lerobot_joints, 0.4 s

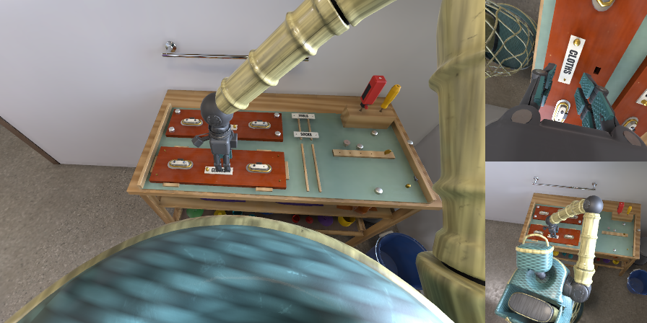R joints 124 -4 49 115 -66 -42 -5, 515 174 95, -1 0 -100, 99 17 -1, 46. Torso joints 664. Base. Camera 120 16 701, 55 13 -82, 22 -97 0
{"j1.pos": 123.5, "j2.pos": -4.2, "j3.pos": 49.4, "j4.pos": 114.6, "j5.pos": -65.9, "j6.pos": -41.5, "j7.pos": -4.9, "grip.pos": 41, "t1.pos": 664.1, "forward.pos": 0.0, "left.pos": 0.0, "turn_left.pos": 0.0}

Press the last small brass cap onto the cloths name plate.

{"j1.pos": 126.0, "j2.pos": 5.8, "j3.pos": 42.4, "j4.pos": 122.1, "j5.pos": -70.4, "j6.pos": -38.8, "j7.pos": -9.2, "grip.pos": 41, "t1.pos": 664.5, "forward.pos": 0.0, "left.pos": 0.0, "turn_left.pos": 0.0}
